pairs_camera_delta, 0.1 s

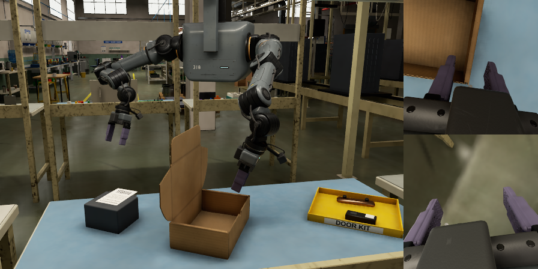R -381 26 1555, -23 97 -3, -74 -15 65, 94. L 116 155 1099, -33 88 33, 34 -22 91, 46. Base. Camera 513, 0 -97 -23

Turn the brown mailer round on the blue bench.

R: position x=+0 y=+0 z=+0 | L: position x=-10 y=+22 z=+9 rotation rx=+0.0 ry=+0.1 rz=-0.5 grip=-6 | base forward=+0 left=+0 turn_left=+0.0
